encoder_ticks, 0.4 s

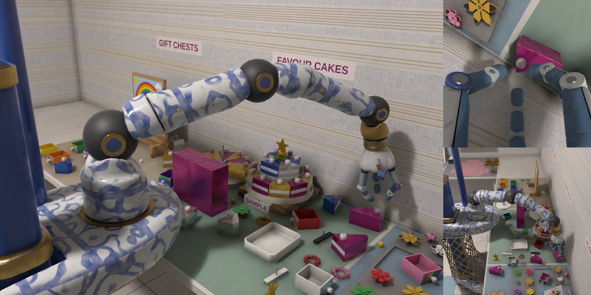R joints 26 66 -7 46 8 54 -124, 676 -333 891, 22 -12 -97, -3 99 -13, 32, tips 0 -24 147, 20 12 147, -20 12 147. Torso joints 557. Base. Camera -321 -692 1391, 67 65 -36, 70 -71 2
2342,2802,1969,2567,2138,2660,636,32,0,-24,147,20,12,147,-20,12,147,557,0,0,2048

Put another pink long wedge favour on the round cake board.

2339,2860,1971,2526,2135,2634,646,26,0,-22,147,19,11,147,-19,11,147,557,0,0,2048
